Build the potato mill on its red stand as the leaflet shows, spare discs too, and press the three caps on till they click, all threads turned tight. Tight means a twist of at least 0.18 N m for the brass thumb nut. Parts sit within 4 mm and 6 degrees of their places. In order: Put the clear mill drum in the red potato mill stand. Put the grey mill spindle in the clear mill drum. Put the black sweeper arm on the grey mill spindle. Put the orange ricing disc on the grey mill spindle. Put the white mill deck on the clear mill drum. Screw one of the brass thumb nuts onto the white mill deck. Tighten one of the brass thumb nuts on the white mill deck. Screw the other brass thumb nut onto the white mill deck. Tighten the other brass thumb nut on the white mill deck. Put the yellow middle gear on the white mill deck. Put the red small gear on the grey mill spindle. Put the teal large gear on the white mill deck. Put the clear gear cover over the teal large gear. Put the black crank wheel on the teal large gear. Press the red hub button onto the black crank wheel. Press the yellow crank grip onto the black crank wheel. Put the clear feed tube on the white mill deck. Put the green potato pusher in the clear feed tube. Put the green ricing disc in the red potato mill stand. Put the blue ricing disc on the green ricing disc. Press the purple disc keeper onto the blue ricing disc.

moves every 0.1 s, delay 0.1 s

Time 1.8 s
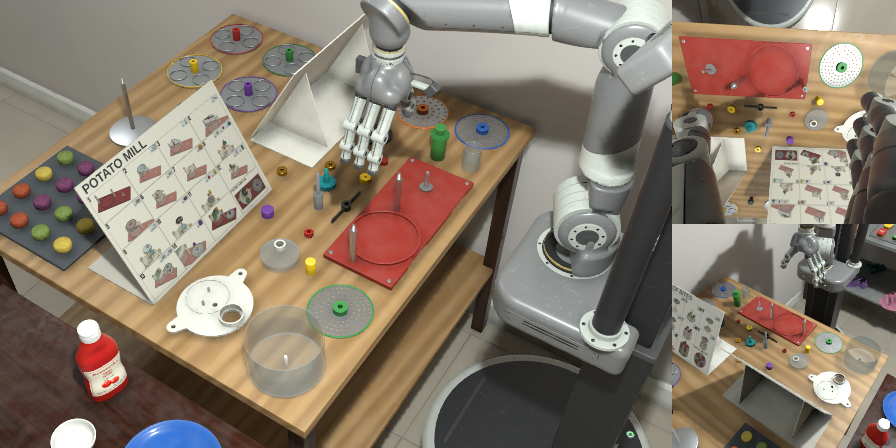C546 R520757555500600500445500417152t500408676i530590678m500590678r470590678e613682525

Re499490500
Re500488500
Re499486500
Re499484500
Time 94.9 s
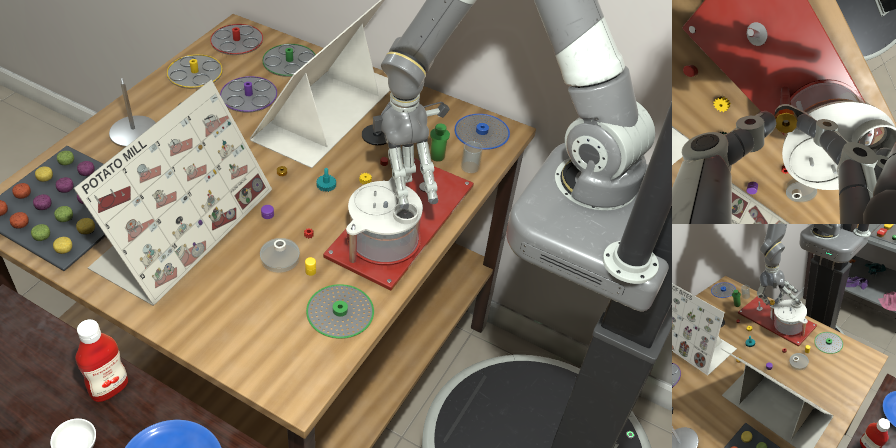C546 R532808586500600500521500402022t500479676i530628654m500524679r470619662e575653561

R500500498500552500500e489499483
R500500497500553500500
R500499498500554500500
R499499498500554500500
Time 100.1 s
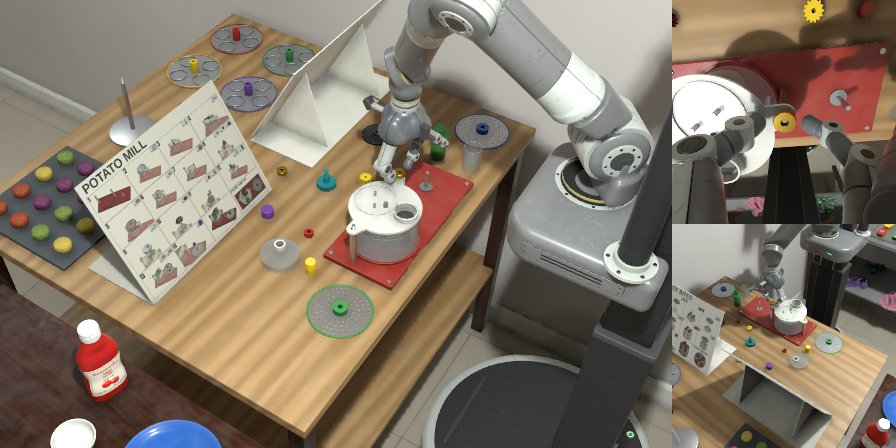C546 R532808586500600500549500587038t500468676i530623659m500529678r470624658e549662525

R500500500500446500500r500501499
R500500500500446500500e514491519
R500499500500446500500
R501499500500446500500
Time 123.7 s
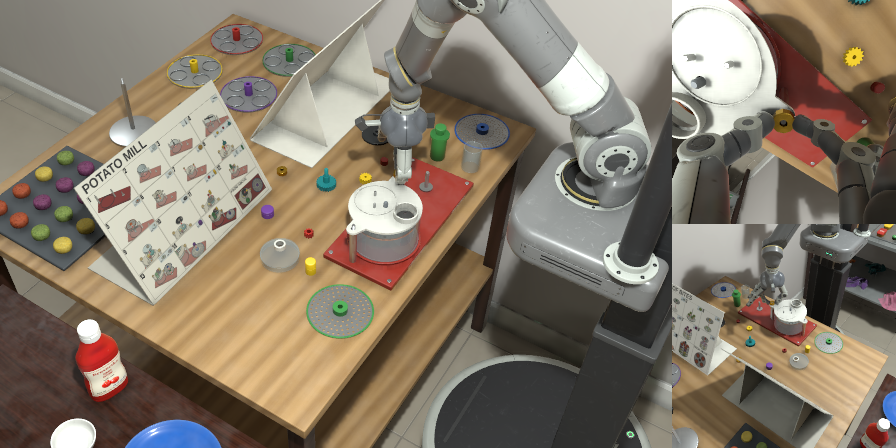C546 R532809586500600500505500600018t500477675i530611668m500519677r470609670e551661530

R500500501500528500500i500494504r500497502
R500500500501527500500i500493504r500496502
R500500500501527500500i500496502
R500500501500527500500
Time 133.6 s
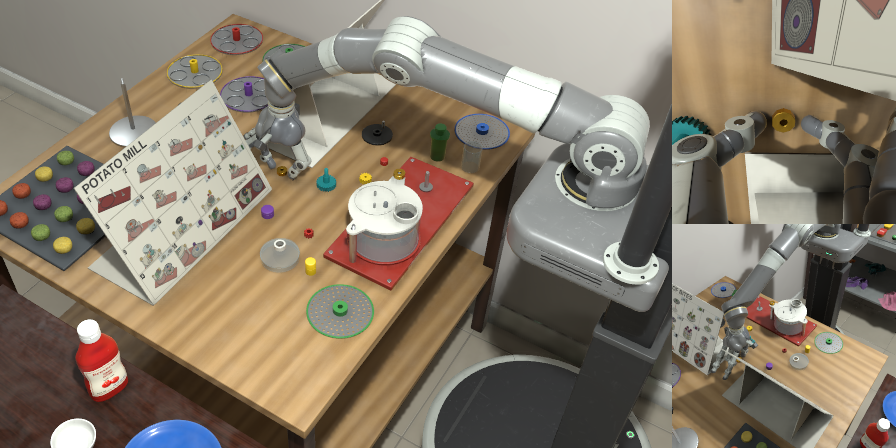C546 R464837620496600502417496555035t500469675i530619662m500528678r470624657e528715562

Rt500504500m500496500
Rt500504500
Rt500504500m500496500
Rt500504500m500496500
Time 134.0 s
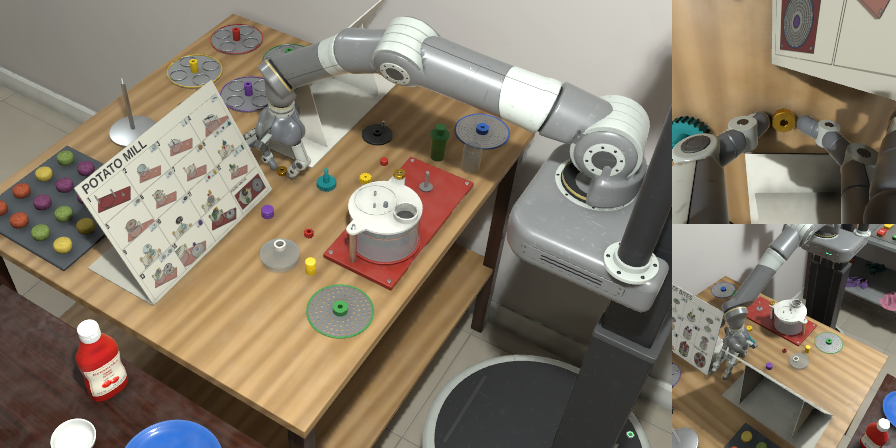C546 R464837620496600502417496555028t500472675i530619662m500524678r470624657e528715562

Rt500504500
Rt500504500m500496500
Rt500504500m500501500
Rt500501500m500498500
Rt500503499i500503497m500493498r500498502
Rt500506498i500499501m500488496r500493506
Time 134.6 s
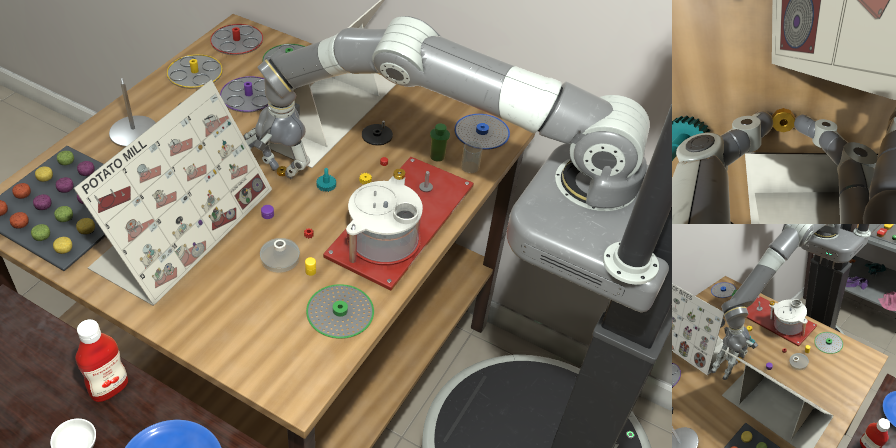C546 R464837620496600502417496555023t500475676i530619662m500522678r470624657e528715562

Ri500495504r500491507
Rt500508498i500494504r500491507
R500499500i500494504m500490497r500492506
R500494501i500494504r500492505
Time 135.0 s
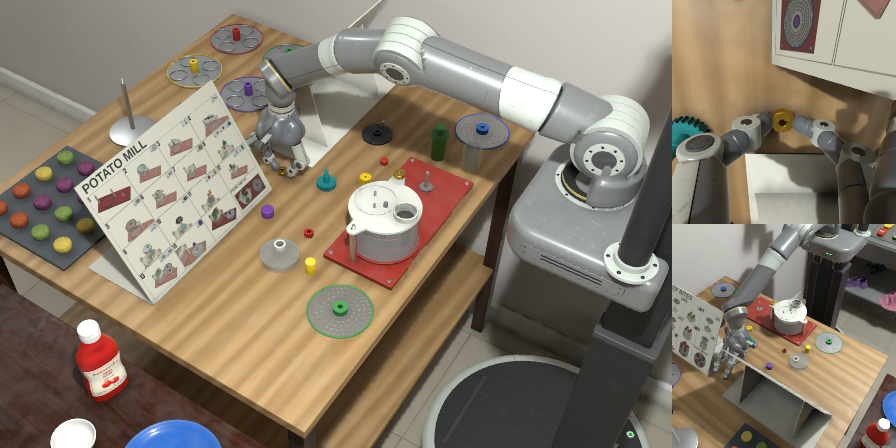C546 R464837620496600502417496555020t500476676i530612667m500519677r470615665e528715562

R499489501i500492505r500492505
R500487500i500492505m500489496r500492505
R500491500r500492505
R500496500i500496502r500492504
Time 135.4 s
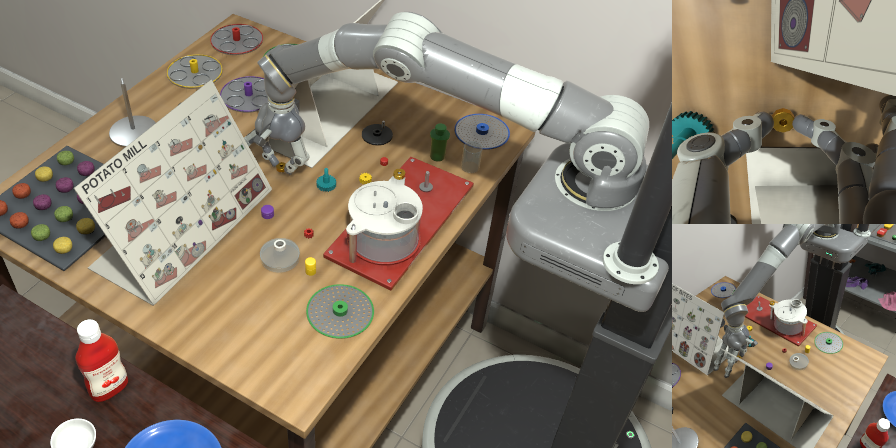C546 R464833620496600503417495555020t500476676i530604672m500520678r470605671e529712561

hold
Ri500497501r500496502
Ri500497501r500496502
R500492500i500496501
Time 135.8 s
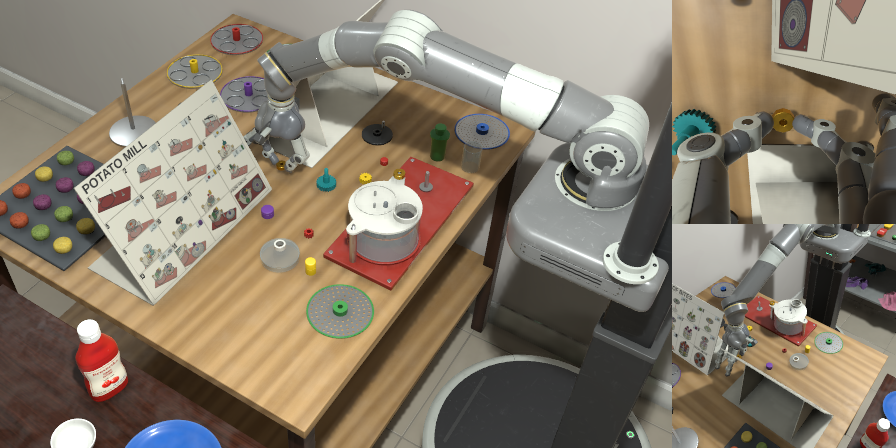C546 R464833620496600503417495555020t500476676i530599674m500520678r470597675e529712561

R500478500i500496502
R500462500
R500451500
R500447499
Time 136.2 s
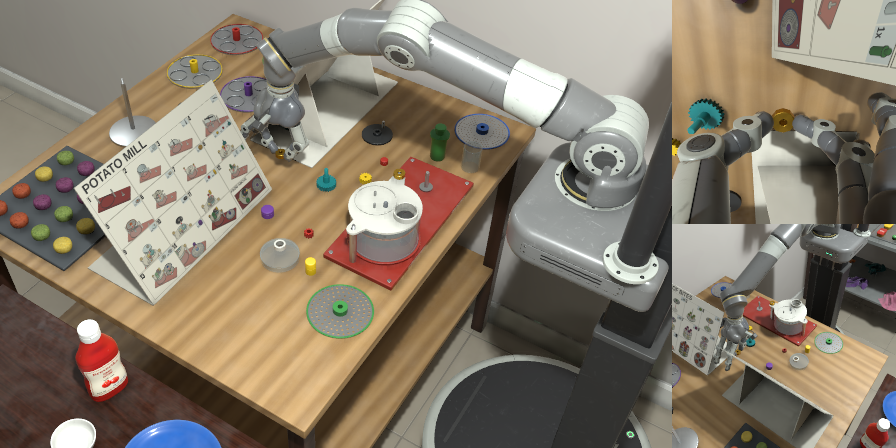C546 R464818620495600503417495555020t500476676i530596676m500520678r470595676e531702559

R500445500
R501445500
R501445501
R501446498
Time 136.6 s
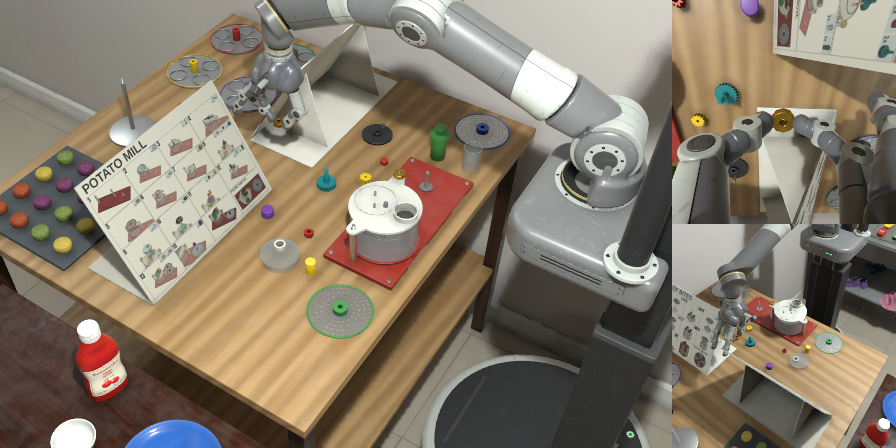C546 R464793620495600503417494555020t500476676i530595676m500520678r470595676e536689556

R503447494e509477488
R510458483500493499500e513471483
R519478467500481499500e519464480
R524496458500473499500
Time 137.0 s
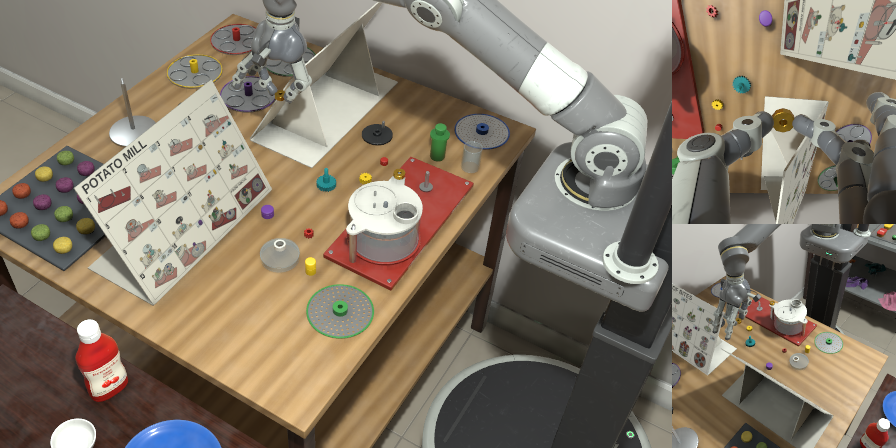C546 R469776612495600502410494543020t500476676i530595676m500520678r470595676e543675549

R526509456500469499500
R526516456500467499500
R525517456500467499500
R525517456499467499500
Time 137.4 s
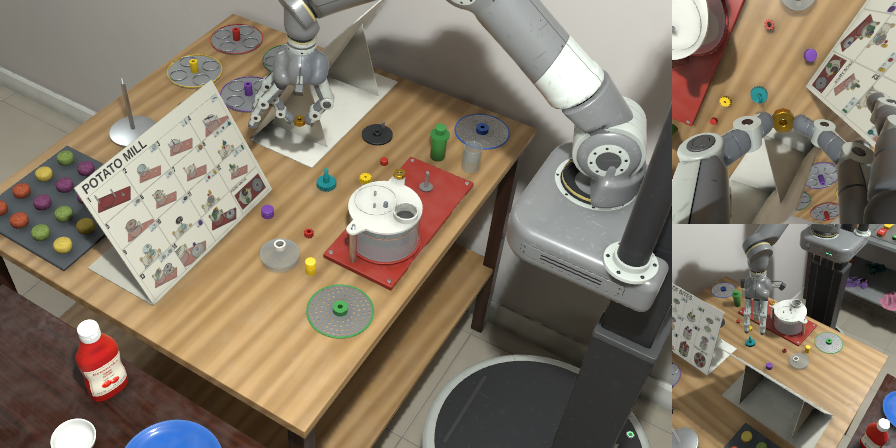C546 R480782592494600501400495494020t500476676i530595676m500520678r470595676e553662542

R526517456499467499500
R526517457500467499500
R525516457500467499500
R525516455500467499500
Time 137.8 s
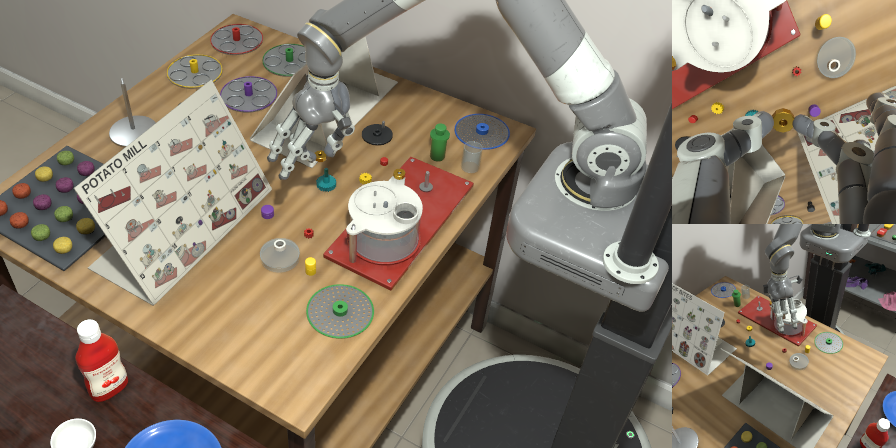C546 R491789572496600498417495445020t500476676i530595676m500520678r470595676e560655539

R525517456500468499500
R525517457500468500500
R525516459500469500500e507494492
R521515466499475499500e501498493
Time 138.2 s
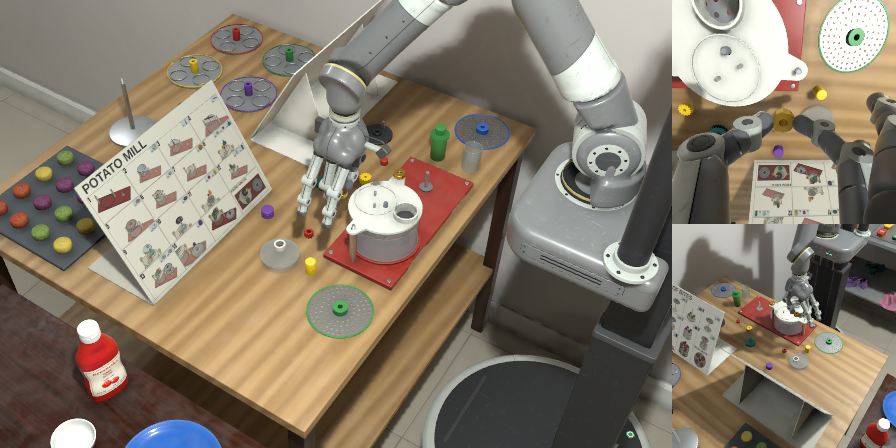C546 R502797552497600497454496411020t500476676i530595676m500520678r470595676e564652536

R512515478499485499500
R505514489500493500500
R502512497500497500500
R501507500
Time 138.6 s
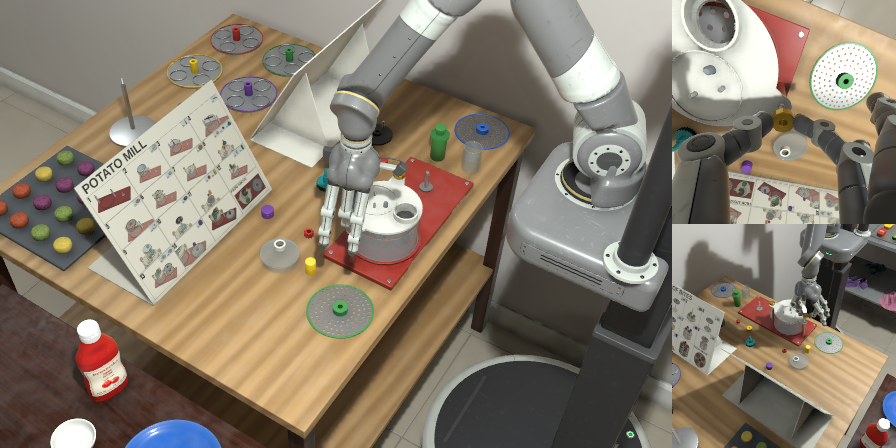C546 R505803546498600497469496405020t500476676i530595676m500520678r470595676e562653535

R500503501
hold
hold
R500503500t500509497m500487495
R500506500t500512496m500482493r500500499
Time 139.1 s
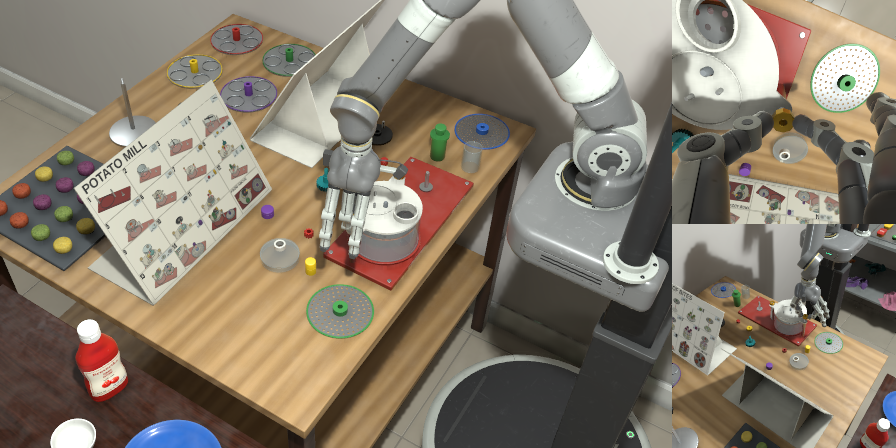C546 R505804546498600496469496405020t500476676i530595676m500520678r470595676e561654536

R500508500t500513495m500481492
R500507500m500480492
R500504500t500513495
hold
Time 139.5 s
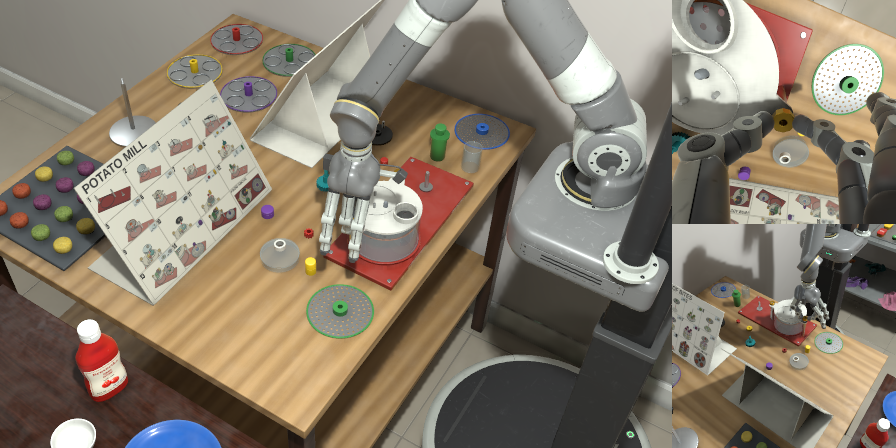C546 R505808546499600496469496405019t500477675i530595676m500519677r470595676e559656537

hold
Rt500504501i500509496m500499501r500509496
Rt500506501m500497501
Rt500505502i500509495r500509496
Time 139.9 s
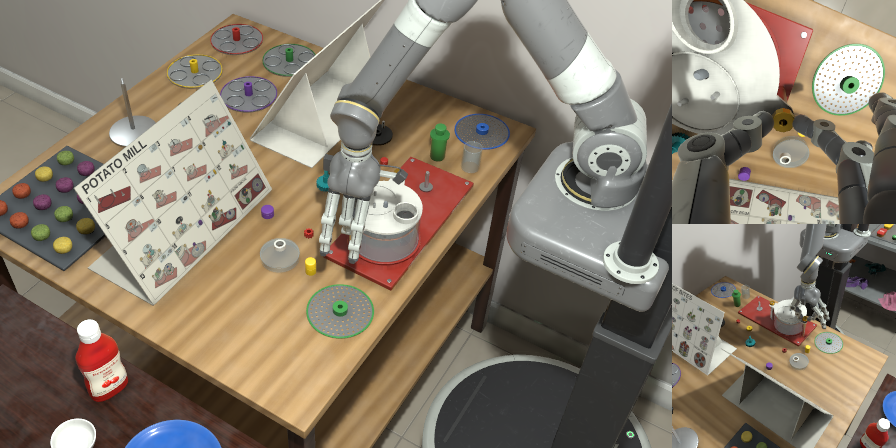C546 R505807546498600496469496405021t500477677i530602674m500521679r470601673e559655537

Rt500507500i500508495m500495500r500508495
Rt500509498i500508495m500493498r500508495
Rt500511495i500508495m500492497r500508495
Rt500509496i500508494r500508495
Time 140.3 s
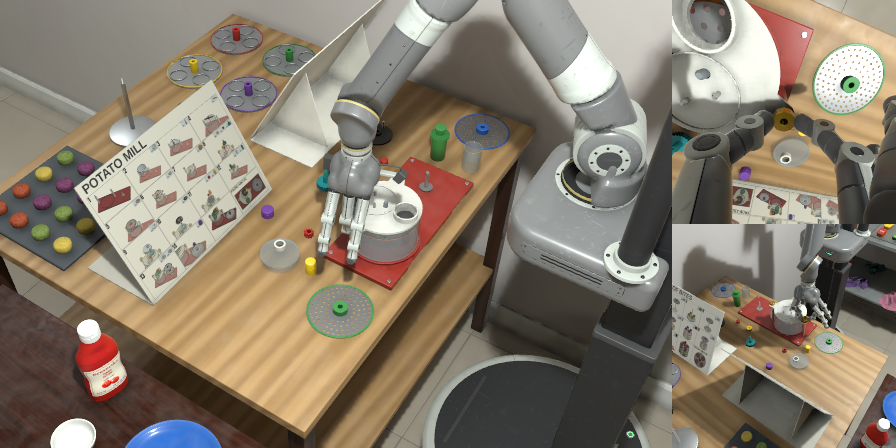C546 R506807547498600496469496405020t500478678i530612668m500521679r470611667e559655537

Rt500507496r500508494
hold
hold
hold
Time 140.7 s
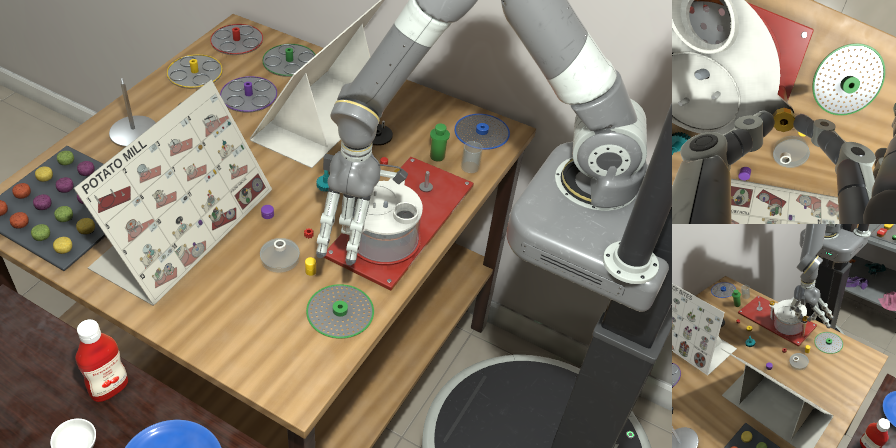C546 R505808547498600496469496405020t500477677i530617663m500521679r470618662e559656537

hold
R500500499502523499500
R500500499503546498500
R500500499502553498500
R500500499501554499500
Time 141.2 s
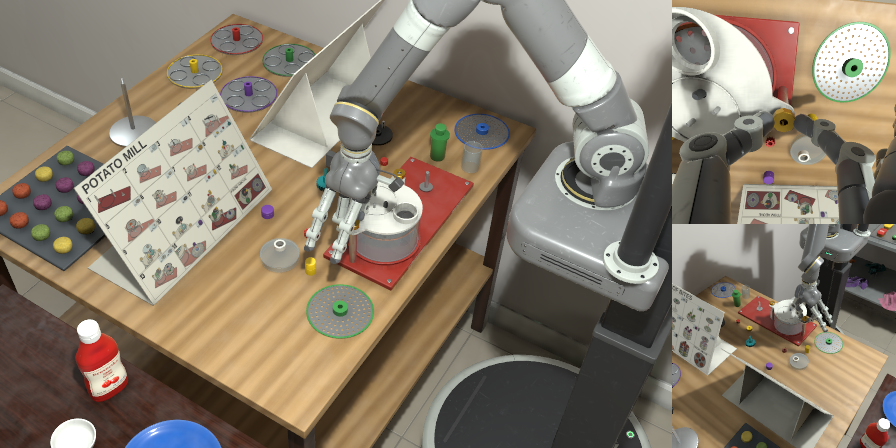C546 R505808546499600499430499428020t500477677i530617663m500520679r470619661e557656529

R500500500500555499500
R500501499500555500500e494504476
R500501499500554500500
R500500499500554500500
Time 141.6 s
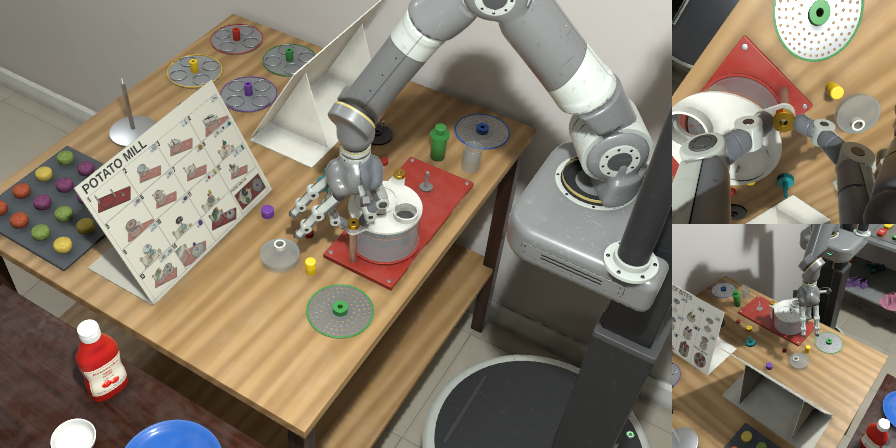C546 R506808547500600500400500506020t500477676i530617663m500520679r470619661e555657519

R500501499500554500500
R500501499500555499500
R500500499500555499500e495510473
R499501500500554500500t500503499i500508494m500497499r500504497
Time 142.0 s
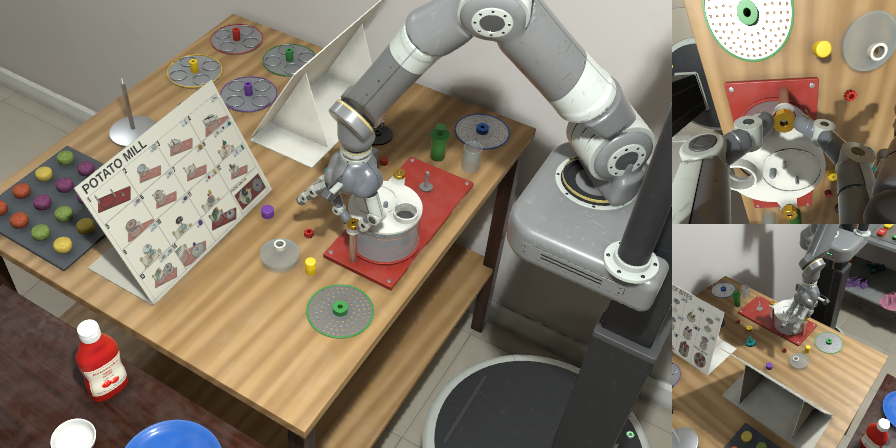C546 R506808546500600500439500579020t500477676i530617663m500521679r470619661e553660509

R499501500500554500500t500505499m500495499
R500501500500554500500t500507498i500507494m500493498r500504497e494513472
R500501500500554500500t500509498i500504496m500492498r500504497
R500501500500555500500t500510497m500492497r500504497
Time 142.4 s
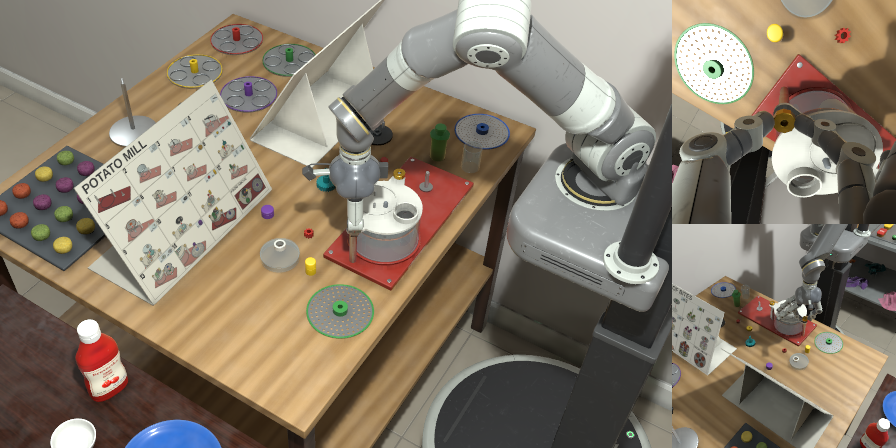C546 R506808546500600500519500598021t500478676i530624657m500521679r470623658e551666497

R500501500500555500500t500511496
R500501500500554500500
R500501501500554500500e495523472
R501501501500554500500
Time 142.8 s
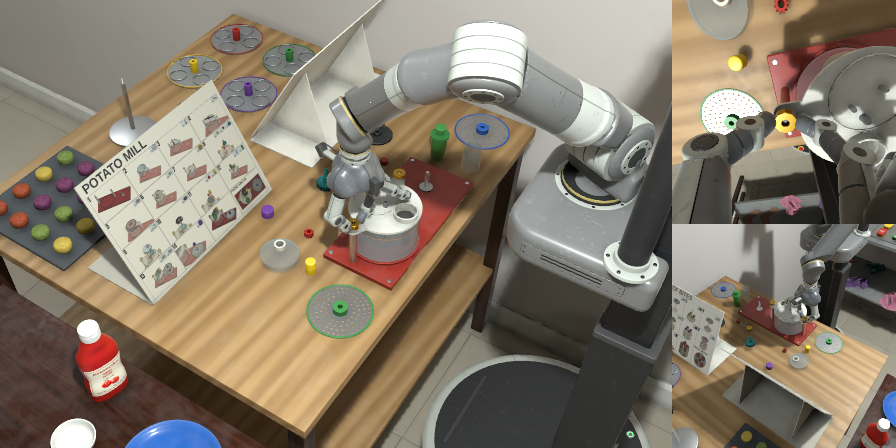C546 R505808546500600500587500550020t500479676i530626655m500522679r470625657e548674485

R501501500500554500500
R501501501500554500500
R501501500500554500500
R501501500500554500500
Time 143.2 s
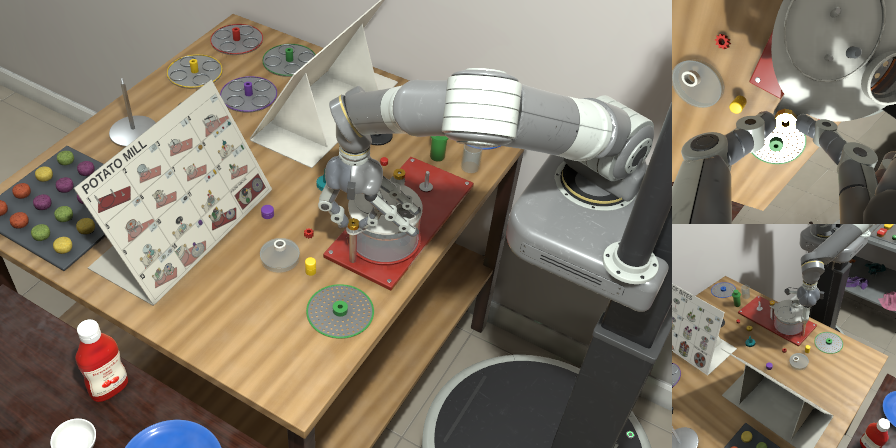C546 R505808547500600500595500468020t500479676i530626655m500522679r470625657e546686474

R501501499499554500500
R501501499499551500500
R501501499500533500500
R501501499500512500500
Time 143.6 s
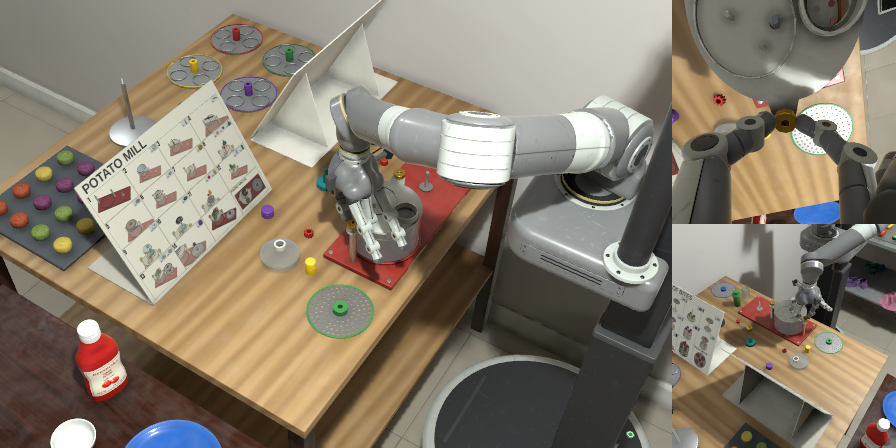C546 R505808547500600500544500410020t500479676i530626655m500522678r470625657e545696467

hold
hold
Rt500501500m500498500
Rt500500499m500499500r500501500
Rt500499500m500501500r500501500
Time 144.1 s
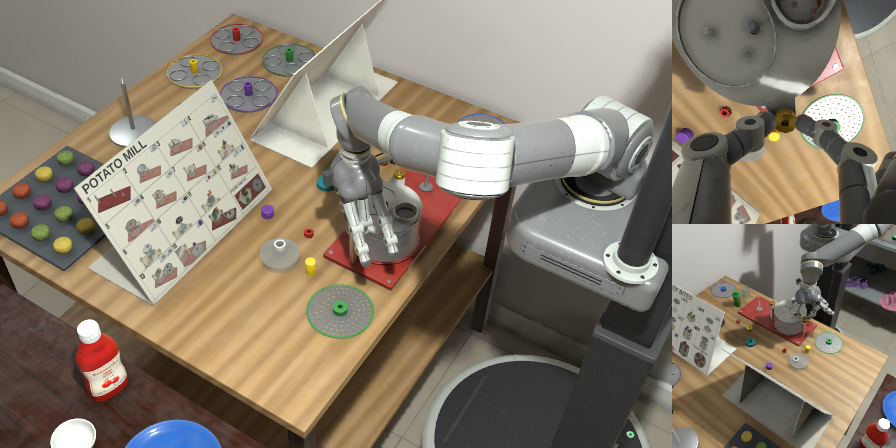C546 R505808547500600500539500408021t500478676i530626655m500522679r470625657e545696467

R500501499t500498500m500503500
Rt500497500m500504500
Rt500492500m500507500r500499501
Rt500491499i500499501m500505499
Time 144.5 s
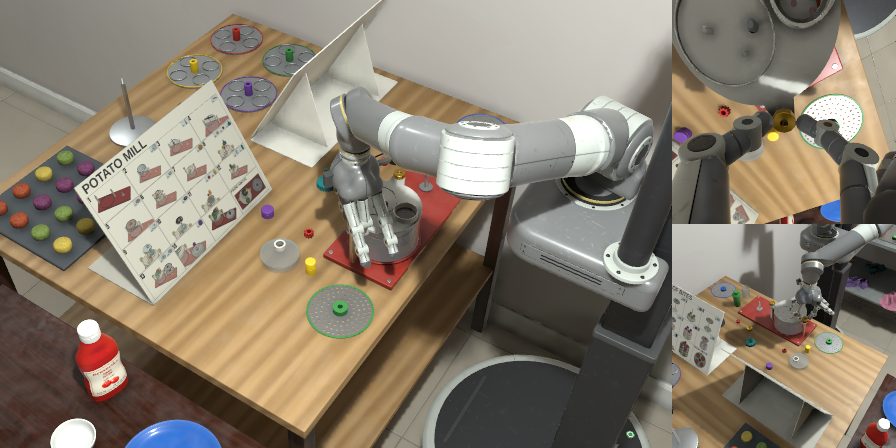C546 R505808546500600500540500408028t500475676i530626655m500526679r470624658e545696467

Rt500494499
Rt500498500m500501500
Ri500499501
hold
Rm500499500
R500500500500489500500
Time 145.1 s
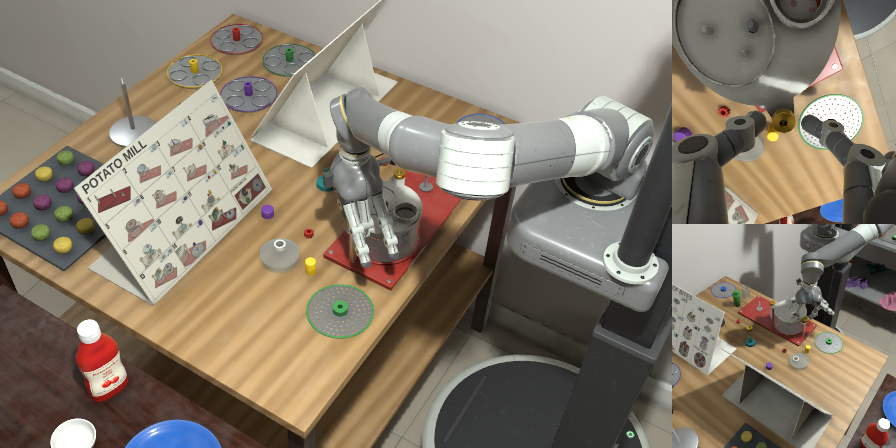C546 R505808546500600500540500408038t500468676i530625656m500530678r470625657e545696467

R500500500500467500500e501486508
R500500500500451500500
R501500501500446500500
R501499500500446500500
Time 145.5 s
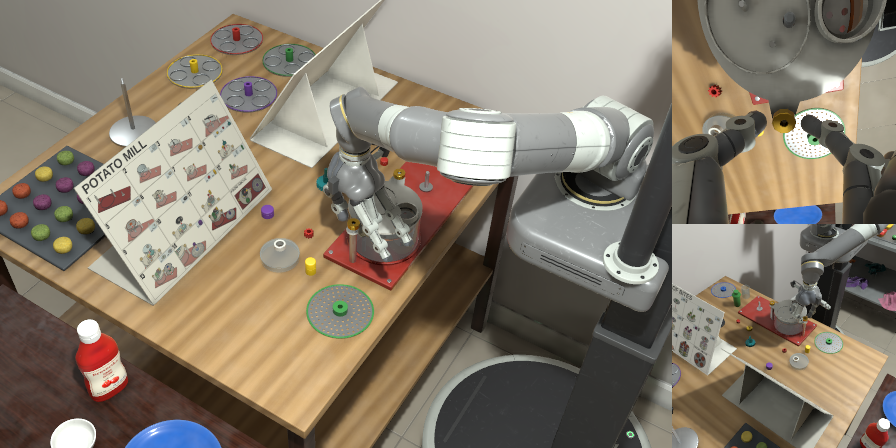C546 R505808546500600500582500443037t500468676i530625657m500529678r470625657e546687473

R500499500500446500500
R500500500500446500500
R500500500500446500500
R500499500500446500500
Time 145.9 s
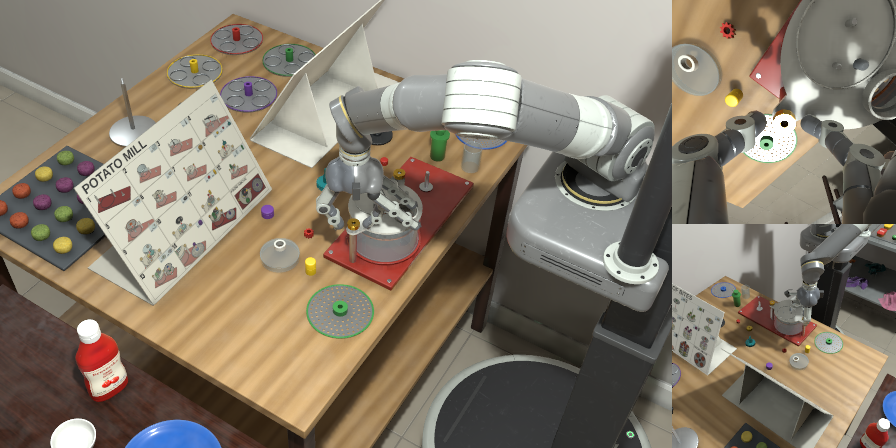C546 R506809546500600500597500525037t500468676i530625657m500529678r470625657e548675484

R500499500500446500500
R500499500500446501500e505482525
R500500500500447500500
R501500500500447500500
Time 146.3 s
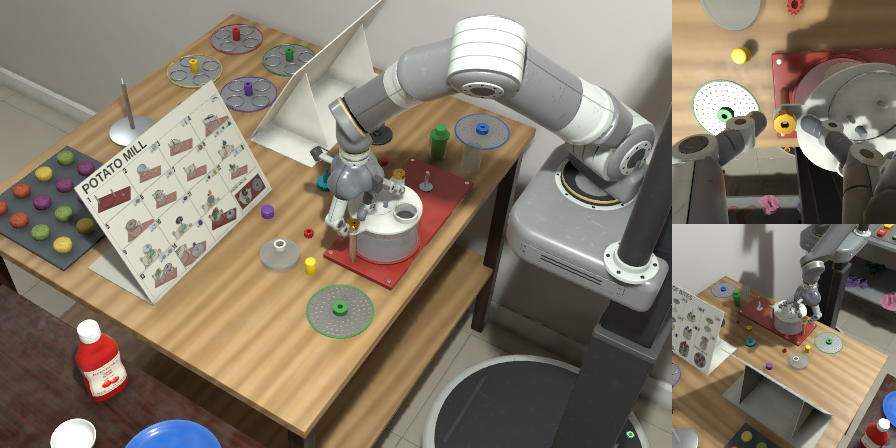C546 R505808546500600500545500589037t500468676i530625657m500529678r470625657e550667495

R500499500500446500500
R500499500500446500500
R500500500500447500500
R500500500500447500500
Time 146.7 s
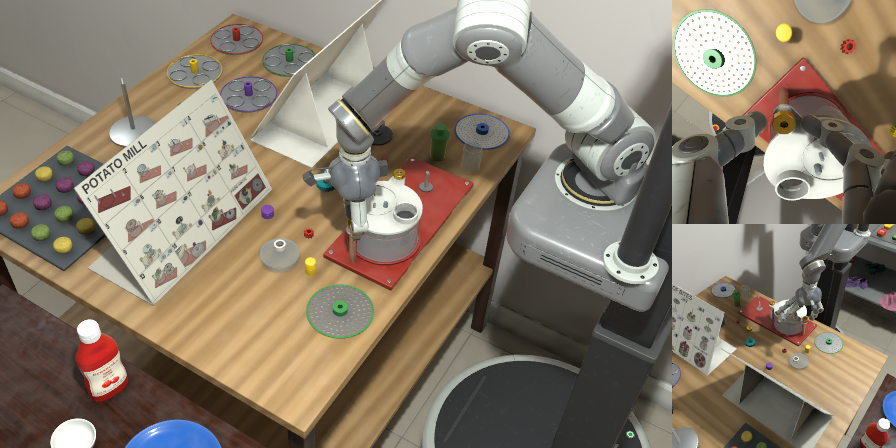C546 R505808546500600500463500593037t500468676i530625657m500529678r470625657e552661508

R501499501500446500500e504492522
R501499501500446500500
R500500500500446500500
R500500500500447500500
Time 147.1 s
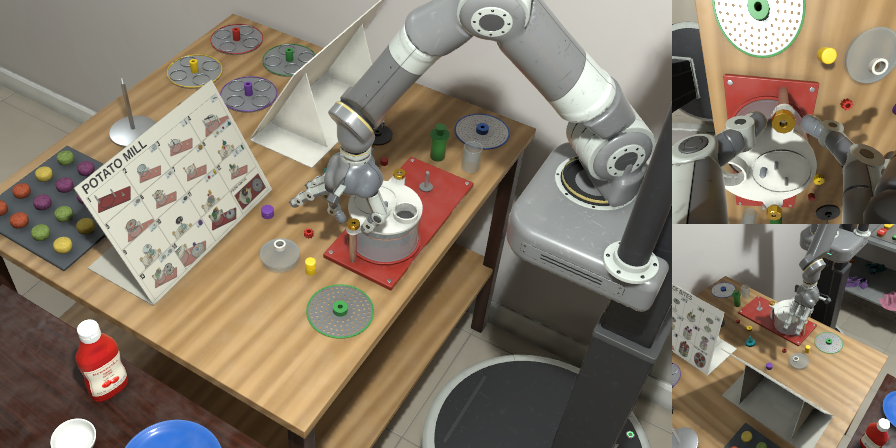C546 R506808546500600500406499533037t500468676i530625657m500529678r470625657e554658518

R500500500500447499500
R500500500500446499500
R500500500500446500500
R500500501500447500500e504498518
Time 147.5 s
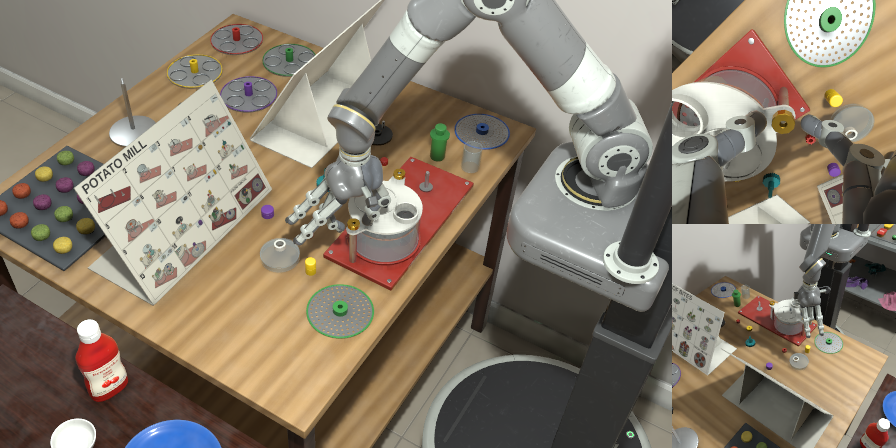C546 R505808546500600500413500451037t500468676i530625657m500529678r470625657e556656528

R501500501500447500500
R500500500500447500500
R500499500500446500500
R500499500500446500500e503500517
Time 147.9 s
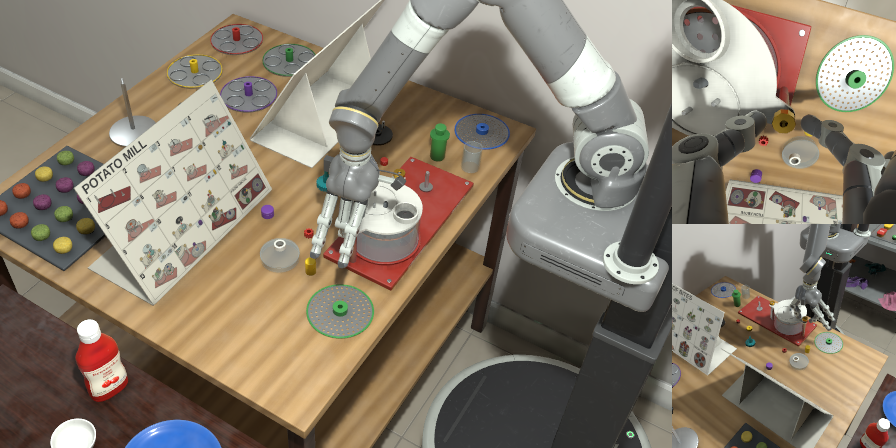C546 R505808546500600500479500402037t500468676i530625657m500529678r470625657e558656536

R500500500500447500500
R500500500500457500500
R500500500500479500500
hold
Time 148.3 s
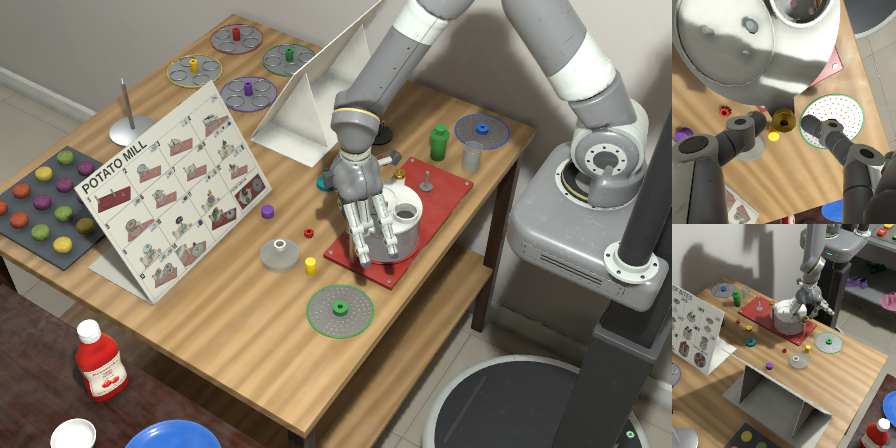C546 R505808546500600500548500412037t500468676i530625657m500529678r470625657e560656542

hold
hold
Rt500508500i500501499m500496500r500503497
hold
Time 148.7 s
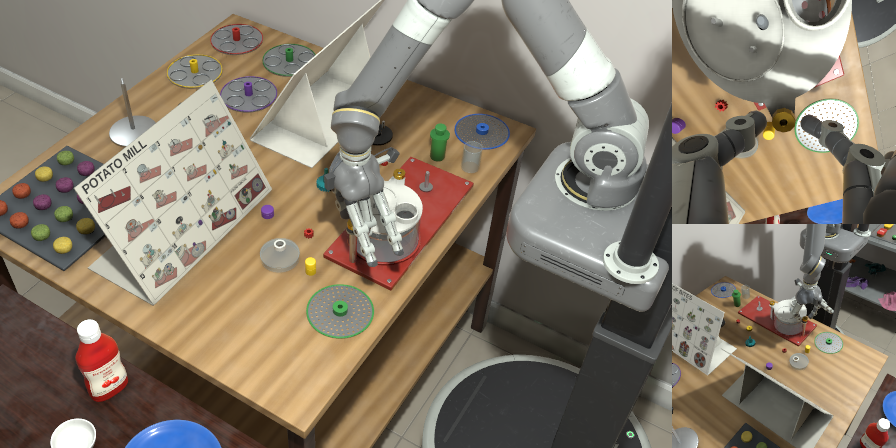C546 R505808546500600500549500413037t500469676i530625657m500529678r470625657e560656542

Rt500508500m500496501
Rt500506499m500495500r500503497
Rt500505500m500495500
Rt500507499m500494499
